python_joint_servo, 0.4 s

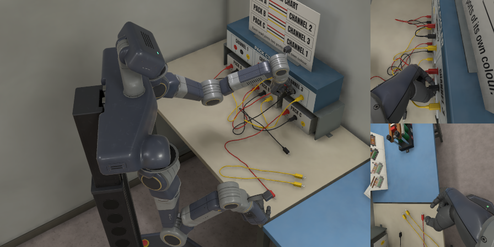R joints 28 10 -7 129 27 -110 100, 423 -211 1030, 52 73 -44, 18 -59 -78, 13, tips 15 27 124, 15 67 125, 6 43 74, -10 41 66, -22 39 60. L joints 22 60 -32 63 6 -104 150, 658 343 1035, 69 -1 -72, 55 -64 54, 0, tips 11 -40 124, 15 -63 126, 6 -45 63, -10 -43 56, -22 -42 51. Torso joints 644. Base. Camera 138 -1082 2266, 3 73 -69, 99 -10 -6
right.servo_j([0.494, 0.170, -0.117, 2.250, 0.466, -1.917, 1.751])
right.gripper.move(0.013)
right.move_thumb(0.015, 0.027, 0.124)
right.move_index(0.015, 0.067, 0.125)
right.move_middle(0.006, 0.043, 0.074)
right.move_ring(-0.010, 0.041, 0.066)
right.move_little(-0.022, 0.039, 0.060)
left.servo_j([0.388, 1.045, -0.564, 1.097, 0.106, -1.810, 2.617])
left.gripper.move(0.000)
left.move_thumb(0.011, -0.040, 0.124)
left.move_index(0.015, -0.063, 0.126)
left.move_middle(0.006, -0.045, 0.063)
left.move_ring(-0.010, -0.043, 0.056)
left.move_little(-0.022, -0.042, 0.051)
torso.move(0.644)
base.move(0.000, 0.000, 0.000)

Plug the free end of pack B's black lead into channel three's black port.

right.move_thumb(0.016, 0.027, 0.124)
right.move_index(0.015, 0.068, 0.125)
right.move_little(-0.021, 0.039, 0.060)
left.servo_j([0.387, 1.033, -0.568, 1.122, 0.104, -1.829, 2.614])
left.gripper.move(0.003)
left.move_thumb(0.011, -0.036, 0.124)
left.move_index(0.015, -0.067, 0.126)
left.move_ring(-0.010, -0.043, 0.055)
left.move_little(-0.021, -0.041, 0.051)
